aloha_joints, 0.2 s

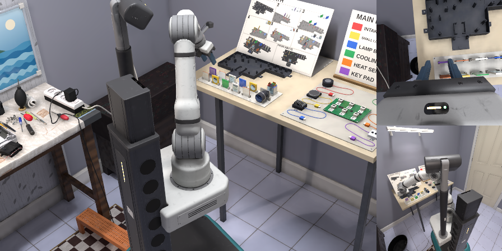R joints -55 14 105 -28 43 58, 433 405 882, 45 10 -88, 24 -97 1, 44. Torso joints 273. Base. Camera -691 -1309 1968, 41 71 -57, 84 -54 -7
[-0.962, 0.246, 1.833, -0.481, 0.756, 1.016, 0.40, 0.273, 0.000, 0.000, 0.000]

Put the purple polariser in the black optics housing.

[-0.943, 0.245, 1.855, -0.469, 0.726, 0.991, 0.40, 0.273, 0.000, 0.000, 0.000]
